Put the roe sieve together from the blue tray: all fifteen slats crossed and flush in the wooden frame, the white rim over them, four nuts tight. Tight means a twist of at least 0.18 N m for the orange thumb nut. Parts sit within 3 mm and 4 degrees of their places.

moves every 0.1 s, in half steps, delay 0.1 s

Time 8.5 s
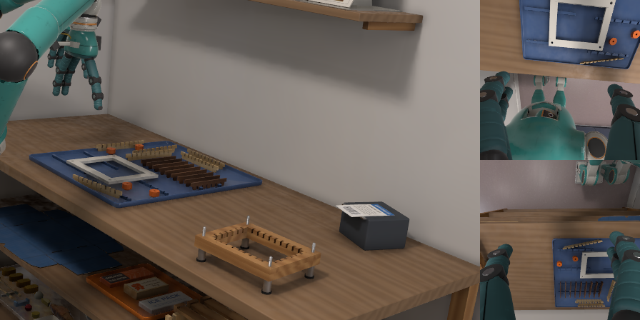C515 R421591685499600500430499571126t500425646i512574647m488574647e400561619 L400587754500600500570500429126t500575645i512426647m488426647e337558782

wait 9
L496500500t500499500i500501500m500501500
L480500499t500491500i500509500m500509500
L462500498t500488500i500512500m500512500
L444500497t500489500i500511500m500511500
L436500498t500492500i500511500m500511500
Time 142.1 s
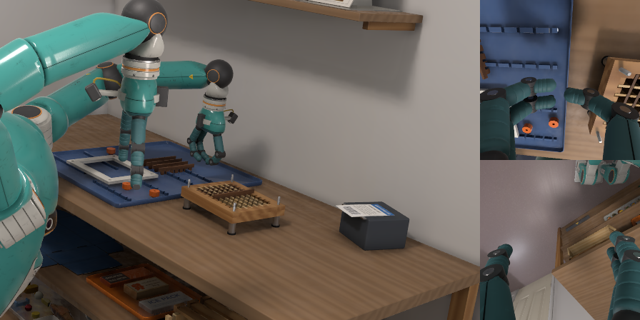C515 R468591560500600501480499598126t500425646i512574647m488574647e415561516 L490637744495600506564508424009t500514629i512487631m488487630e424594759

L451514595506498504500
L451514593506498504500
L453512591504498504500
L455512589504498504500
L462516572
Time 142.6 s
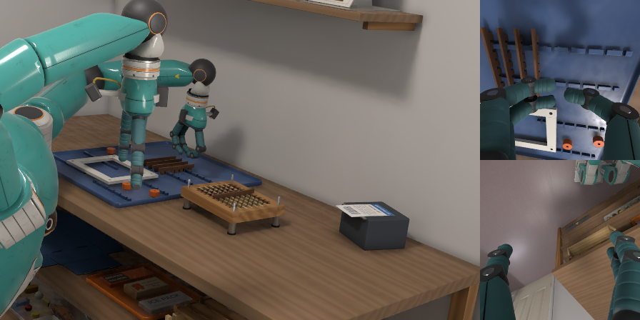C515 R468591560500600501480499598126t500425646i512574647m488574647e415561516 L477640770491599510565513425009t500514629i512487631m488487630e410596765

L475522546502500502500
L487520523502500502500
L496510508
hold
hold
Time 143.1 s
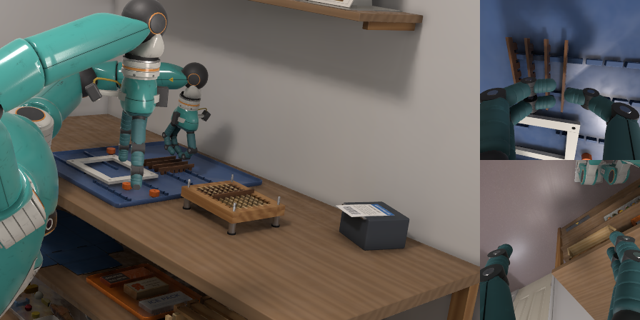C515 R468591560500600500480499598126t500425646i512574647m488574647e415561516 L472644779489599511565516426009t500514629i512487631m488487630e404596766

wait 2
L500512500
L500524500500498500500
L500530500
L498530500500498500500
L498526500
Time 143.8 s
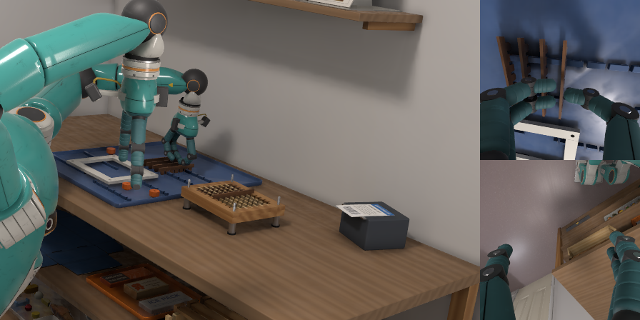C515 R468591560500600500480499598126t500425646i512574647m488574647e415561516 L472649779489599511566516427009t500514629i512487631m488487630e404597766

L500522500
L500514500
hold
hold
L500500500t500496500i500504500m500504500
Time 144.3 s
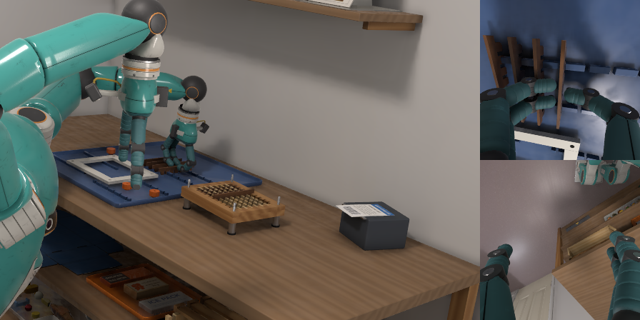C515 R468591560500600500480499598126t500425646i512574647m488574647e415561516 L472653779489599511566516427009t500514629i512488630m488487630e404598766

Lt500495500i500505500
Lm500505500
Lt500496500i500505500m500505500
Lt500501500i500501500m500501500
Lt500494495i500505496m500505496
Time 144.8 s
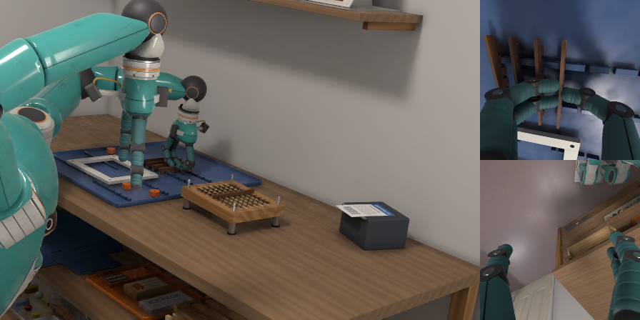C515 R468591560500600500480499598126t500425646i512574647m488574647e415561516 L472653779489599511566516427001t500510630i512492631m488492631e404598766

Lt500487490i500511493m500510493
Lt500482486i500514490m500514490
Lm500513492
Lt500482487i500514492m500514492
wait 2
Lt500482486i500514491
L498498502
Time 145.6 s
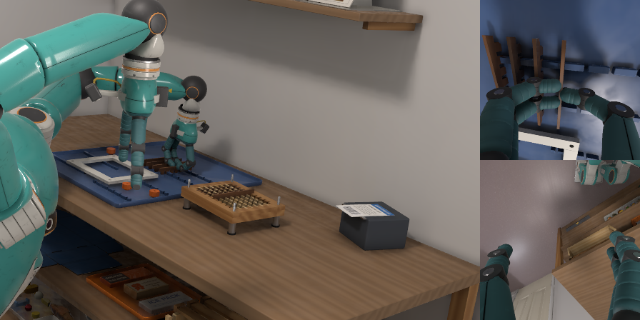C515 R468591560500600500480499598126t500425646i512574647m488574647e415561516 L472653779489599511566515427000t500509629i512493630m488493630e404598766

L498482500
L500462500
L504450496
L509448483
L522458461498502498500e520486493
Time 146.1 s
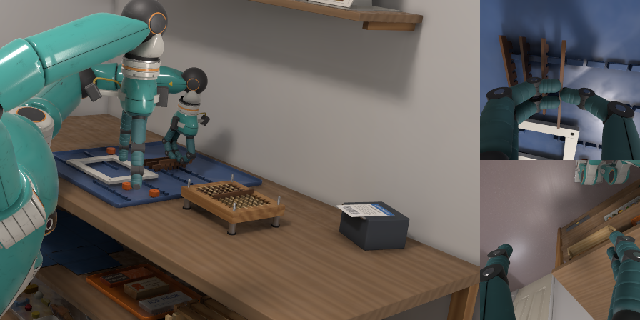C515 R468591560500600500480499598126t500425646i512574647m488574647e415561516 L472646779489599511566515427000t500509629i512493630m488493630e404597766

L534466438
L542470421498502498500
L543472417496502498500
L543474415496502496500
L545476413496502496500
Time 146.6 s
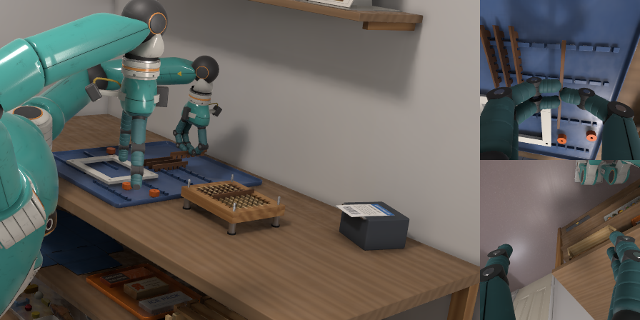C515 R468591560500600500480499598126t500425646i512574647m488574647e415561516 L481637762491599510565513425000t500509629i512493630m488493630e413595763

L545482413496502496500
L547488413496502496500
L547492411496502496500e556492471
L545496411494502496500e554490469
L545498413
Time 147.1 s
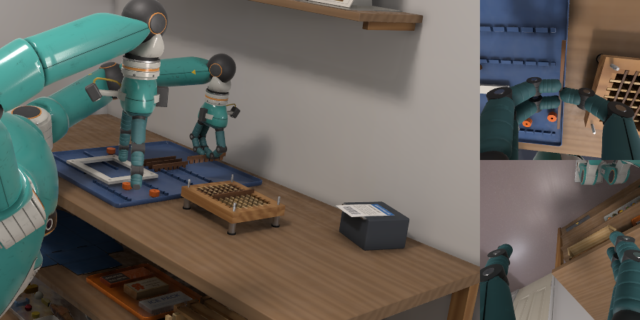C515 R468591560500600500480500598126t500425646i512574647m488574647e415561516 L494632738495600506564508424000t500509629i512493630m488493630e428593757

L547500413496502496500
L547502411496502496500
L545500413496502496500
L543500417496502496500
L540502424496502496500
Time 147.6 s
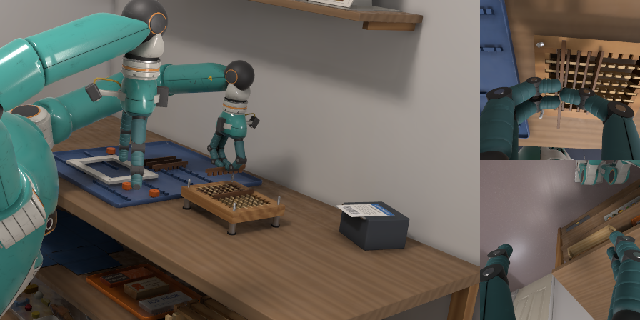C515 R468591560500600500480500598126t500425646i512574647m488574647e415561516 L506632714498600503563503423000t500509629i512493630m488493630e444593746

L531512440496502496500
L520522461
L511532481e508508494
L504536494e500506502
L500524500e498504504
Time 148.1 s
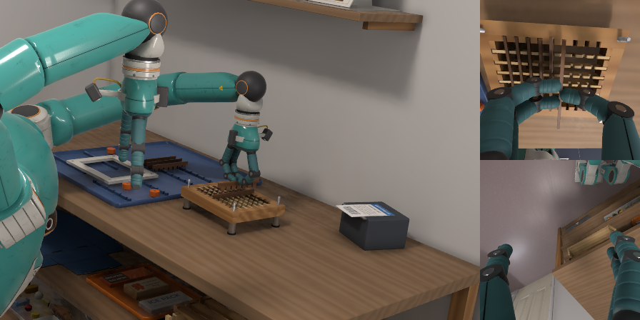C515 R468591560500600500480499598126t500425646i512574647m488574647e415561516 L514636700500600500562500422000t500509629i512493630m488493630e452594738

Le498506504
hold
hold
L500504500504500494500
L500510500507500488500
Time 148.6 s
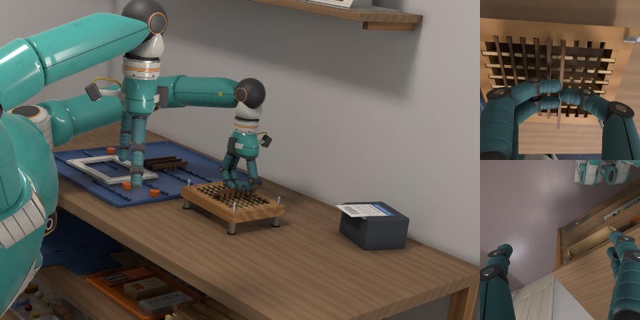C515 R468591560500600500480499598126t500425646i512574647m488574647e415561516 L514639699500600500562500422000t500509629i512493630m488493630e452595739

L500514502508500492500
L500514502
L500512498
L498510498
L498512498496500502500
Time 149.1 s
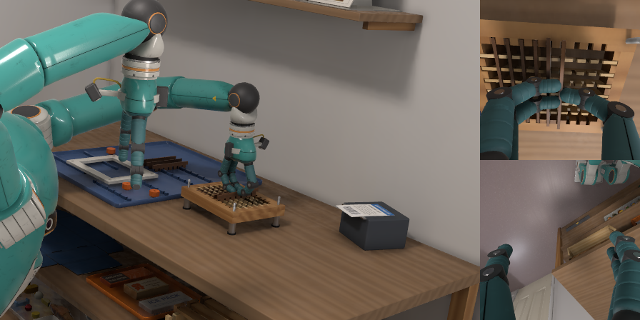C515 R468591560500600501480499598126t500425646i512574647m488574647e415561516 L514642700506600504562500422000t500509629i512493630m488493630e451596740

L500514500494500506500
L500518500494500508500
L500520500494500508500
L500522500
hold
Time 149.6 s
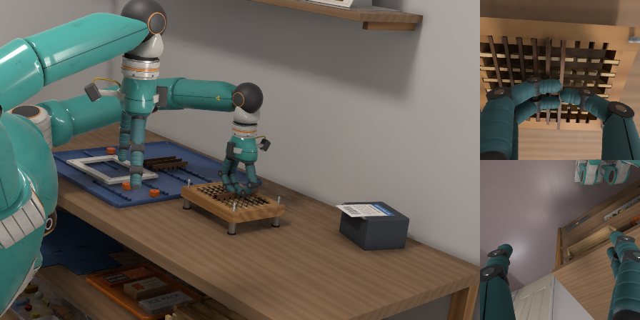C515 R468591560500600501480499598126t500425646i512574647m488574647e415561516 L514642699501600500562500422000t500509629i512493630m488493629e452597740

hold
L500512500
L498502500
L498492500
L500484500
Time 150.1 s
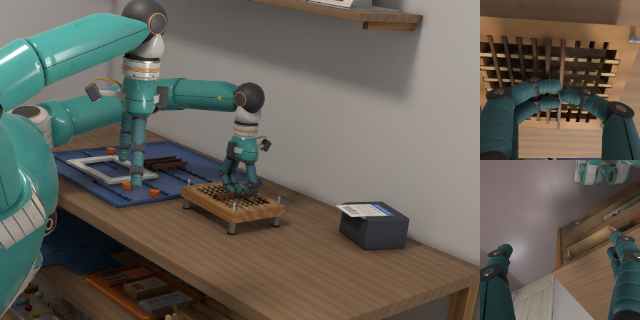C515 R468591560499600500480499598126t500425646i512574647m488574647e415561516 L514642699500600500562500422000t500509629i512493630m488493630e452597739

L500484500
L500494500
hold
hold
L502504500504500494500
L502508502509500489500
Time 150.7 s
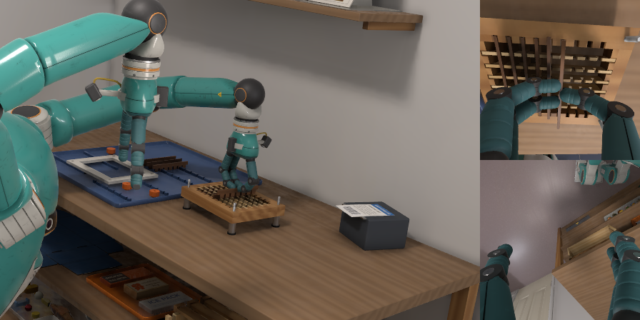C515 R468591560500600500480499598126t500425646i512574647m488574647e415561516 L514639699500600500562500422000t500509629i512493630m488493630e452596739

L500512502
L500514500502500498500
L500512498
L498510498
L498512498498500502500
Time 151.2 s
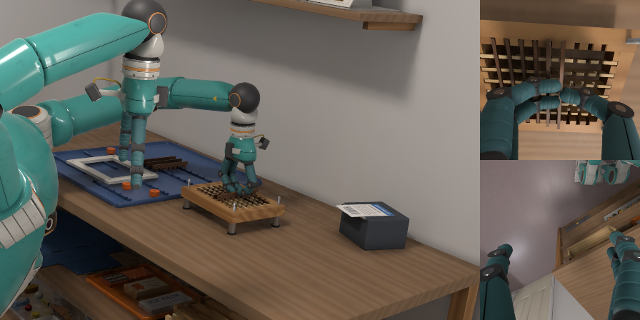C515 R468591560500600500480499598126t500425646i512574647m488574647e415561516 L514642700505600504562500422000t500509629i512493630m488493630e451596740

L500514500494500506500
L500518500494502508500
L500520500494502506500
L500522500496500504500
hold
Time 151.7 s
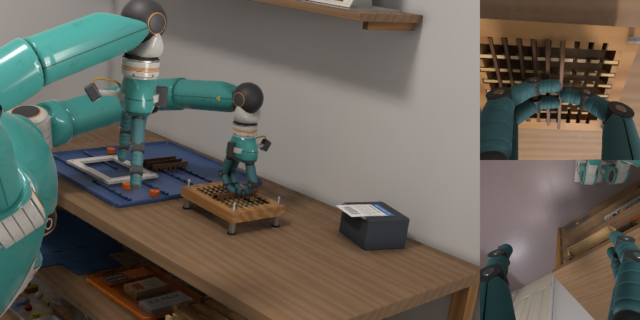C515 R468591560500600501480499598126t500425646i512574647m488574647e415561516 L514642700502600500562499421000t500509629i512493630m488493629e452597740

hold
L500512500
L498502500
L500492500
L500484500
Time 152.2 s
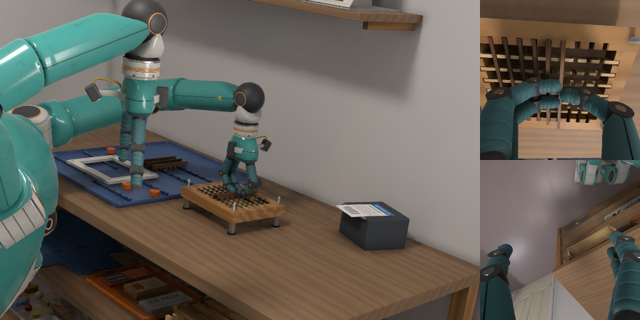C515 R468591560499600500480499598126t500425646i512574647m488574647e415561516 L514642700500600500562500421000t500509629i512493630m488493630e452597739

L500486498
hold
L500500500
hold
hold
L500504500506500496500
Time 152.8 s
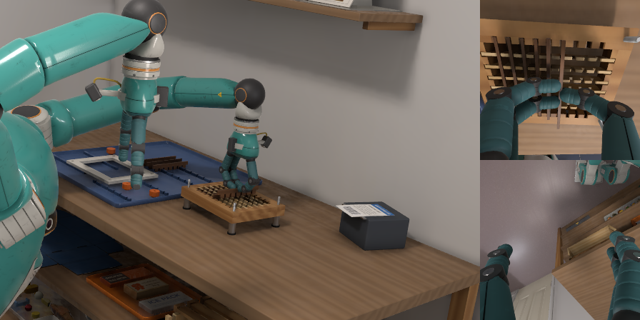C515 R468591560500600500480499598126t500425646i512574647m488574647e415561516 L514639699500600500562499421000t500508629i512493630m488493630e452596739

L500508500509500489500
L500512500506500492500
L500514502
L500512500
L498510498
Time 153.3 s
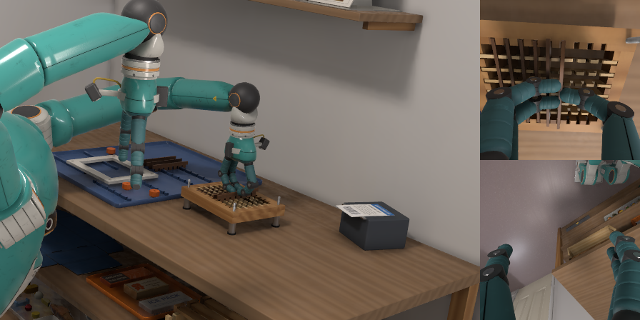C515 R468591560500600500480499598126t500425646i512574647m488574647e415561516 L514642700505600504562500421000t500509629i512493630m488493630e451596740

L500512500498500502500
L500514500496500506500
L500518500494500508500
L500520500494500508500
hold
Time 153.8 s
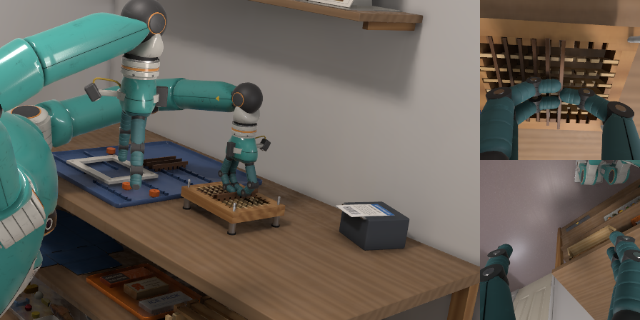C515 R468591560500600501480499598126t500425646i512574647m488574647e415561516 L514642699502600501562500421000t500509629i512493630m488493629e452597740

L500520500498500502500
hold
hold
L500512500
L500502500
L500492500e498488498
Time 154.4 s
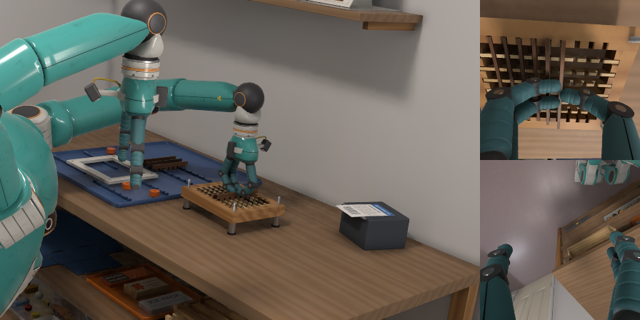C515 R468591560500600500480499598126t500425646i512574647m488574647e415561516 L514642699501600500562500421000t500509629i512493630m488493630e452597739

L500484500
L500484500
hold
L500500500
hold
L500502500
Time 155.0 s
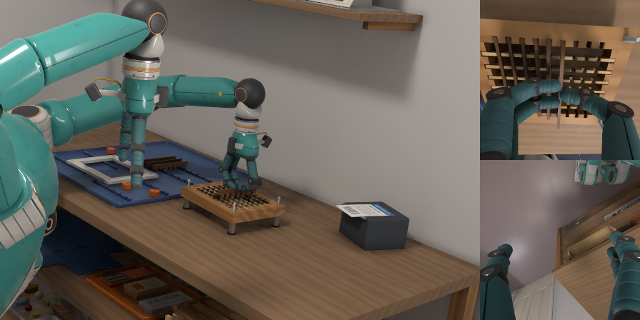C515 R468591560500600500480499598126t500425646i512574647m488574647e415561516 L514639699500600500562500421000t500508629i512493630m488493630e452595739

L500506500
L502512502
L502514502
L500512500
hold
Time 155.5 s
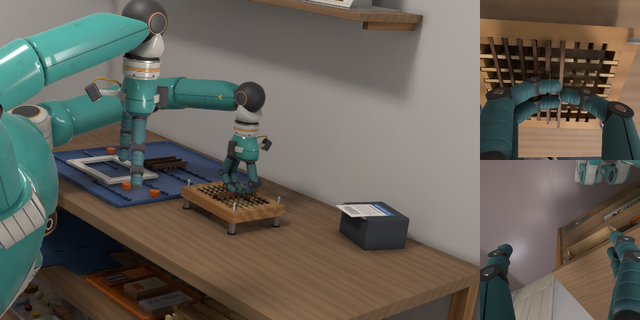C515 R468591560500600500480499598126t500425646i512574647m488574647e415561516 L514642700500600500562500421000t500508629i512493630m488493630e452596739

L500504500
L498506500
L498506498
L498506498
L498506498
hold
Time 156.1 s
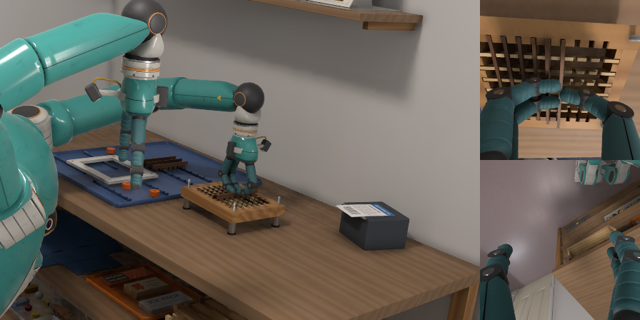C515 R468591560500600500480499598126t500425646i512574647m488574647e415561516 L514642699500600500562500421000t500508629i512493630m488493630e452596739

hold
hold
L500496500504500494500
L502496500507500490500
L500498500508500492500
L498502500
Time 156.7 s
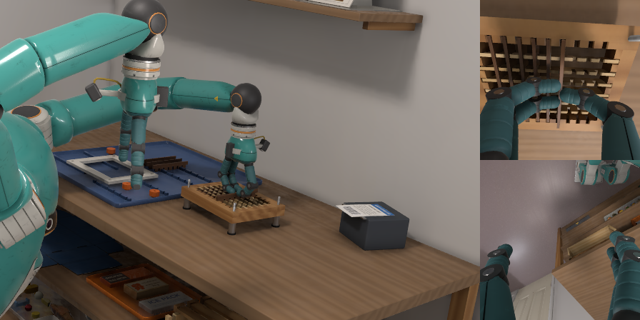C515 R468591560500600500480499598126t500425646i512574647m488574647e415561516 L514642699504600502562499421000t500508629i512493630m488493630e451596740

L500506500498500502500
L500508500494500506500
L500508500494500508500
L500508500494500508500
L500506500
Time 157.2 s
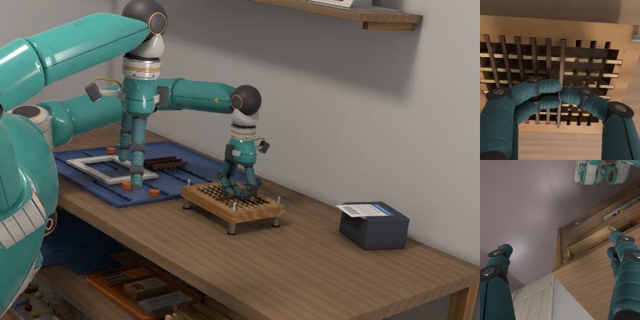C515 R468591560500600500480499598126t500425646i512574647m488574647e415561516 L514643699502600501562500421000t500508629i512493630m488493630e451597740

L500504500
hold
hold
Lt500491494i500508496m500508496
Lt500501500i500501500m500501500
Lt500502500i500499500m500499500
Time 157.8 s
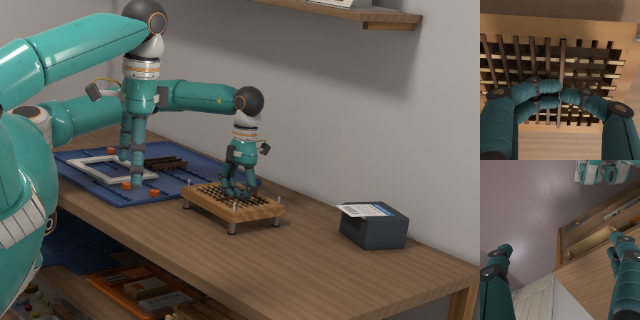C515 R468591560500600500480499598126t500425646i512574647m488574647e415561516 L514644699500600500562500421000t500509629i512493630m488493630e452597740

Lt500503500i500497500m500497500
Lt500503499i500496500m500496500
Li500496500
Li500496501m500496501
hold
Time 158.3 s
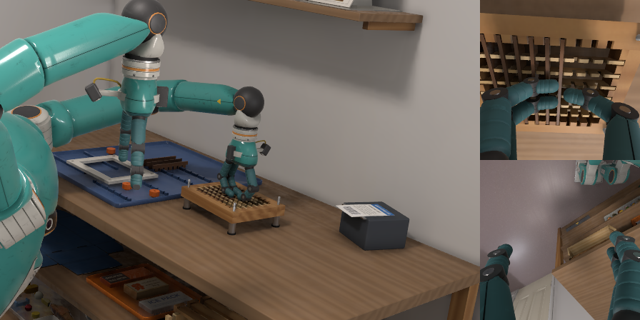C515 R468591560500600500480499598126t500425646i512574647m488574647e415561516 L514644699500600500562500421006t500513629i512490629m488490629e452597740

Li500497501m500497501
L500500502m500497501
hold
L500498500i500498501m500498501
L500488500
L502468500i500500501m500500501
L498452504m500501500
